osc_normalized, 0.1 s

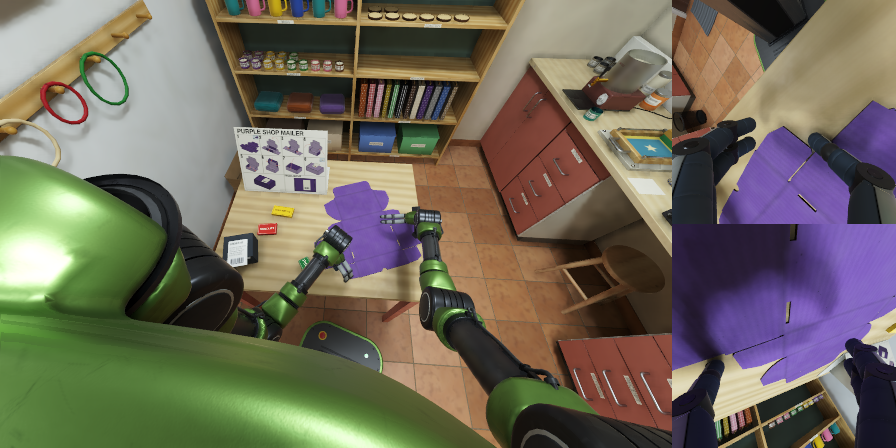R 695 -22 843, 24 64 -73, -65 67 37, 126, tips 0 -75 145, 12 74 147, -12 74 147. L 366 115 831, -23 -37 -90, 40 80 -44, 56, tips 0 35 145, 12 -38 147, -12 -38 147. Base. Camera 94 26 1710, 46 19 -86, 38 -93 0

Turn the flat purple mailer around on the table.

[-0.054, -0.072, 0.001, -0.022, 0.023, 0.000, -1.00, 0.000, 0.000, 0.000, 0.000, 0.000, 0.000, 0.000, 0.000, 0.000, 0.046, 0.057, 0.003, 0.002, -0.011, 0.002, -0.07, 0.000, 0.007, -0.001, 0.000, 0.000, 0.000, 0.000, 0.000, 0.000, 0.000, 0.000, 0.000]
